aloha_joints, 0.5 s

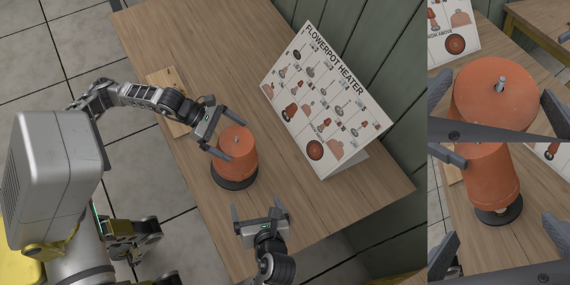R joints 42 38 -25 108 -92 78 -30, 468 -96 198, 21 79 -57, 97 -26 0, 104. L joints 44 45 -37 120 -120 57 9, 502 93 208, 60 -63 -48, -72 -69 0, 110. Torso joints 394. Base. Camera 290 -289 1079, 16 41 -90, 91 -42 -3
[0.764, 0.792, -0.648, 2.098, -2.091, 0.997, 0.155, 1.00, 0.730, 0.656, -0.433, 1.888, -1.605, 1.364, -0.522, 0.94, 0.394, 0.000, 0.000, 0.000]

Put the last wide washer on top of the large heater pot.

[0.743, 0.989, -0.537, 2.221, -1.941, 1.084, 0.206, 0.70, 0.729, 0.656, -0.433, 1.886, -1.604, 1.364, -0.523, 0.94, 0.394, 0.000, 0.000, 0.000]
